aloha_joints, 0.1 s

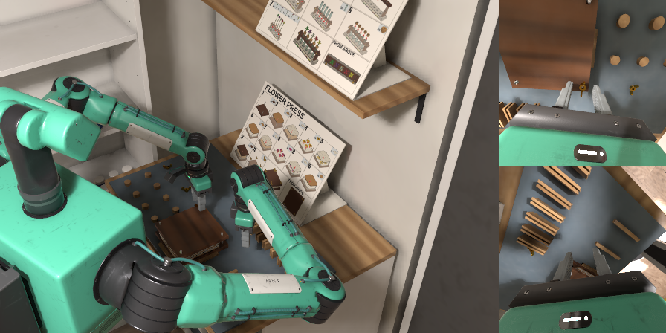R joints 57 27 -69 98 62 -98 -51, 566 -95 127, 0 0 -100, -91 -40 0, 41. L joints 86 27 -113 85 88 -65 -149, 626 135 85, 0 0 -100, 47 88 0, 39. Torso joints 769. Base. Camera -385 -789 1366, 62 45 -64, 59 -81 0
[1.500, 0.463, -1.978, 1.480, 1.542, -1.130, -2.598, 0.36, 0.995, 0.475, -1.203, 1.708, 1.075, -1.702, -0.883, 0.37, 0.769, 0.000, 0.000, 0.000]

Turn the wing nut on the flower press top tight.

[1.489, 0.463, -1.967, 1.476, 1.532, -1.131, -2.216, 0.36, 0.993, 0.475, -1.204, 1.707, 1.074, -1.700, -0.884, 0.37, 0.770, 0.000, 0.000, 0.000]
